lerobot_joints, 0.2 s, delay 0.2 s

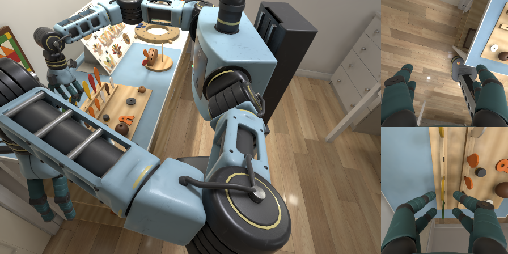R joints 92 20 -100 64 -79 74 57, 587 -78 908, 4 16 -99, -97 25 0, 31, tips 19 -23 131, 19 23 131, -19 23 131, -19 -23 131. L joints 139 71 -122 108 -71 100 -56, 420 344 1073, 0 0 -100, 0 -100 0, 112, tips 19 66 131, 19 -66 131, -19 -66 131, -19 66 131. Torso joints 671. Base. Camera 231 551 1468, -13 -64 -75, -99 11 8
{"right_j1.pos": 92.2, "right_j2.pos": 19.9, "right_j3.pos": -100.4, "right_j4.pos": 64.2, "right_j5.pos": -78.6, "right_j6.pos": 73.9, "right_j7.pos": 57.3, "right_grip.pos": 27, "right_thumb_x.pos": 18.5, "right_thumb_y.pos": -23.3, "right_thumb_z.pos": 131.3, "right_index_x.pos": 18.6, "right_index_y.pos": 23.4, "right_index_z.pos": 131.4, "right_middle_x.pos": -18.6, "right_middle_y.pos": 23.2, "right_middle_z.pos": 131.1, "right_ring_x.pos": -18.6, "right_ring_y.pos": -23.1, "right_ring_z.pos": 131.1, "left_j1.pos": 139.4, "left_j2.pos": 71.0, "left_j3.pos": -122.4, "left_j4.pos": 107.7, "left_j5.pos": -71.4, "left_j6.pos": 99.7, "left_j7.pos": -56.1, "left_grip.pos": 100, "left_thumb_x.pos": 18.6, "left_thumb_y.pos": 66.1, "left_thumb_z.pos": 131.0, "left_index_x.pos": 18.6, "left_index_y.pos": -66.1, "left_index_z.pos": 131.0, "left_middle_x.pos": -18.6, "left_middle_y.pos": -66.1, "left_middle_z.pos": 131.0, "left_ring_x.pos": -18.6, "left_ring_y.pos": 66.1, "left_ring_z.pos": 131.0, "t1.pos": 671.0, "forward.pos": 0.0, "left.pos": 0.0, "turn_left.pos": 0.0}

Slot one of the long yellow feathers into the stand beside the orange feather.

{"right_j1.pos": 92.1, "right_j2.pos": 20.0, "right_j3.pos": -100.4, "right_j4.pos": 64.2, "right_j5.pos": -78.6, "right_j6.pos": 73.8, "right_j7.pos": 57.2, "right_grip.pos": 4, "right_thumb_x.pos": 18.5, "right_thumb_y.pos": -6.3, "right_thumb_z.pos": 130.3, "right_index_x.pos": 18.6, "right_index_y.pos": 13.4, "right_index_z.pos": 131.4, "right_middle_x.pos": -18.6, "right_middle_y.pos": 23.0, "right_middle_z.pos": 131.2, "right_ring_x.pos": -18.6, "right_ring_y.pos": -23.0, "right_ring_z.pos": 131.2, "left_j1.pos": 139.4, "left_j2.pos": 71.0, "left_j3.pos": -122.4, "left_j4.pos": 107.7, "left_j5.pos": -71.4, "left_j6.pos": 99.6, "left_j7.pos": -56.1, "left_grip.pos": 100, "left_thumb_x.pos": 18.6, "left_thumb_y.pos": 66.1, "left_thumb_z.pos": 131.0, "left_index_x.pos": 18.6, "left_index_y.pos": -66.1, "left_index_z.pos": 131.0, "left_middle_x.pos": -18.6, "left_middle_y.pos": -66.1, "left_middle_z.pos": 131.0, "left_ring_x.pos": -18.6, "left_ring_y.pos": 66.1, "left_ring_z.pos": 131.0, "t1.pos": 671.0, "forward.pos": 0.0, "left.pos": -0.1, "turn_left.pos": 0.0}
